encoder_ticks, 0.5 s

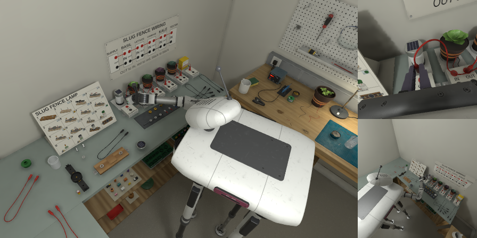R joints 85 93 -91 109 -132 51 59, 823 -296 978, 78 -24 -57, -30 -95 -1, 10. Torso joints 616. Base. Camera 51 642 2166, 24 -61 -76, -88 -46 9
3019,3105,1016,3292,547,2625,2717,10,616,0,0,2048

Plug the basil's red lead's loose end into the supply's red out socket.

3028,3033,975,3299,434,2596,2737,0,616,0,0,2048
